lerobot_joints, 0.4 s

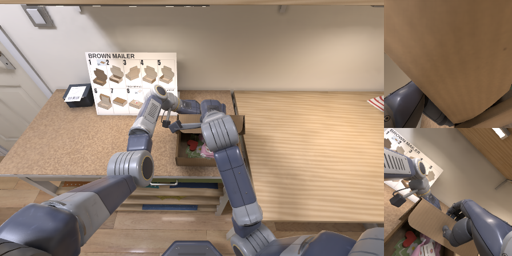R joints -36 21 7 111 -27 -80 21, 515 -47 1015, 32 0 -95, 95 -2 32, 23, tips 16 38 120, 21 76 125, 4 76 124, -13 76 122, -28 74 109. L joints -12 56 16 28 35 -69 -100, 652 -13 860, 25 -16 -96, -2 98 -17, 75, tips 15 -1 124, 21 -91 125, 4 -92 125, -13 -92 122, -28 -94 108. Torso joints 625. Base. Head 0 51. Camera 109 0 1480, 63 0 -78, 0 -100 0
{"right_j1.pos": -36.1, "right_j2.pos": 21.3, "right_j3.pos": 7.1, "right_j4.pos": 111.1, "right_j5.pos": -26.7, "right_j6.pos": -80.3, "right_j7.pos": 21.2, "right_grip.pos": 24, "right_thumb_x.pos": 15.7, "right_thumb_y.pos": 37.9, "right_thumb_z.pos": 119.8, "right_index_x.pos": 21.2, "right_index_y.pos": 75.5, "right_index_z.pos": 124.7, "right_middle_x.pos": 3.6, "right_middle_y.pos": 76.0, "right_middle_z.pos": 124.3, "right_ring_x.pos": -12.8, "right_ring_y.pos": 75.7, "right_ring_z.pos": 122.2, "right_little_x.pos": -27.8, "right_little_y.pos": 73.9, "right_little_z.pos": 109.2, "left_j1.pos": -12.4, "left_j2.pos": 55.8, "left_j3.pos": 16.1, "left_j4.pos": 28.1, "left_j5.pos": 35.2, "left_j6.pos": -69.4, "left_j7.pos": -99.8, "left_grip.pos": 78, "left_thumb_x.pos": 15.0, "left_thumb_y.pos": -1.5, "left_thumb_z.pos": 124.2, "left_index_x.pos": 21.1, "left_index_y.pos": -91.4, "left_index_z.pos": 125.2, "left_middle_x.pos": 3.6, "left_middle_y.pos": -91.6, "left_middle_z.pos": 125.0, "left_ring_x.pos": -12.6, "left_ring_y.pos": -92.5, "left_ring_z.pos": 121.7, "left_little_x.pos": -27.7, "left_little_y.pos": -93.6, "left_little_z.pos": 107.6, "t1.pos": 625.0, "forward.pos": 0.0, "left.pos": 0.0, "turn_left.pos": 0.0, "pan.pos": -0.1, "tilt.pos": 51.1}

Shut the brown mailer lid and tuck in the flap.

{"right_j1.pos": -40.1, "right_j2.pos": 0.8, "right_j3.pos": 3.4, "right_j4.pos": 112.0, "right_j5.pos": -46.0, "right_j6.pos": -54.1, "right_j7.pos": 44.2, "right_grip.pos": 29, "right_thumb_x.pos": 15.4, "right_thumb_y.pos": 29.0, "right_thumb_z.pos": 123.4, "right_index_x.pos": 21.2, "right_index_y.pos": 70.5, "right_index_z.pos": 124.7, "right_middle_x.pos": 3.6, "right_middle_y.pos": 73.0, "right_middle_z.pos": 124.3, "right_ring_x.pos": -12.0, "right_ring_y.pos": 76.5, "right_ring_z.pos": 121.2, "right_little_x.pos": -27.0, "right_little_y.pos": 74.0, "right_little_z.pos": 109.1, "left_j1.pos": -12.3, "left_j2.pos": 55.9, "left_j3.pos": 16.1, "left_j4.pos": 27.9, "left_j5.pos": 35.1, "left_j6.pos": -69.4, "left_j7.pos": -99.8, "left_grip.pos": 78, "left_thumb_x.pos": 15.3, "left_thumb_y.pos": -2.2, "left_thumb_z.pos": 123.9, "left_index_x.pos": 21.0, "left_index_y.pos": -91.4, "left_index_z.pos": 125.1, "left_middle_x.pos": 3.6, "left_middle_y.pos": -91.7, "left_middle_z.pos": 125.0, "left_ring_x.pos": -12.6, "left_ring_y.pos": -92.8, "left_ring_z.pos": 121.7, "left_little_x.pos": -27.7, "left_little_y.pos": -93.8, "left_little_z.pos": 108.0, "t1.pos": 624.1, "forward.pos": 0.0, "left.pos": 0.1, "turn_left.pos": 0.0, "pan.pos": 0.0, "tilt.pos": 50.9}
